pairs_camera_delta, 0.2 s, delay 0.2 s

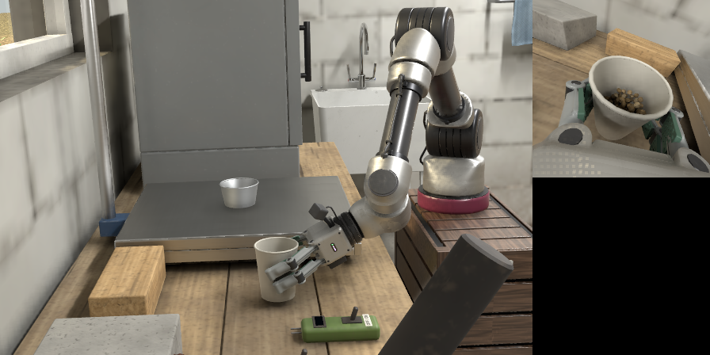R 15 174 1348, -87 48 -1, -15 -25 96, 74. Camera 528, -4 -97 -26

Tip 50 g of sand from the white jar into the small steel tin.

position x=+1 y=+8 z=+2 rotation rx=+0.0 ry=+0.0 rz=+0.0 grip=-4
